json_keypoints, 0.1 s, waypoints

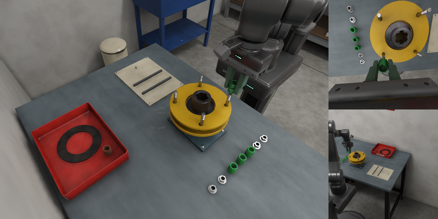R 439 112 195, 0 0 -100, -1 -100 0, 23. Base. Camera 843 299 581, -41 -49 -77, -76 65 -1
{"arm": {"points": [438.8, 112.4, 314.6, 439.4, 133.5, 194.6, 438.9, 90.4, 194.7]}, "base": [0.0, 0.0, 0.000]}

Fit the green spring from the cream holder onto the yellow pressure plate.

{"arm": {"points": [440.1, 112.8, 275.3, 439.7, 130.8, 155.2, 439.3, 93.8, 155.4]}, "base": [0.2, 0.2, 0.000]}
